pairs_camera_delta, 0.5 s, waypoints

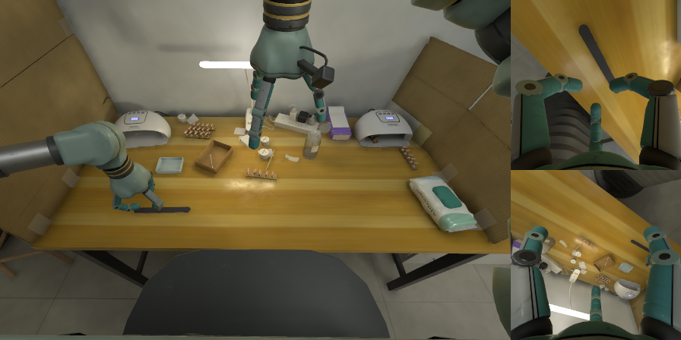R 40 -102 410, 0 63 78, -100 -1 1, 142, tips 0 -82 147, 71 41 147, -71 41 147. L -304 92 628, 5 62 78, -3 -78 62, 43, tips 0 30 133, 26 -15 133, -25 -14 133. Camera 632, 0 -63 -78

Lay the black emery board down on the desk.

R: position x=+0 y=+0 z=+0 | L: position x=+0 y=-8 z=-23 rotation rx=-0.2 ry=+0.0 rz=+0.0 grip=-1 thumb thumb_x=+0 thumb_y=+0 thumb_z=+0 index index_x=-1 index_y=+1 index_z=+0 middle middle_x=+0 middle_y=+0 middle_z=+0
